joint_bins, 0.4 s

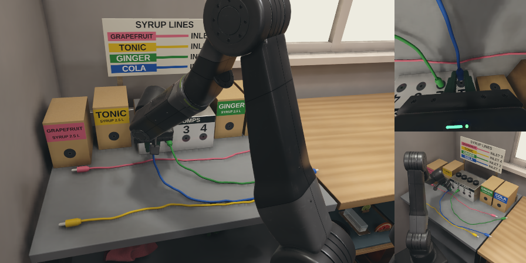R joints -49 33 98 -34 30 64, 502 333 58, 46 10 -88, -21 98 1, 16. Torso joints 337. Camera -271 242 575, 86 -5 -51, -3 -100 5

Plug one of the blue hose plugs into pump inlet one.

131 132 120 133 130 120 0 128
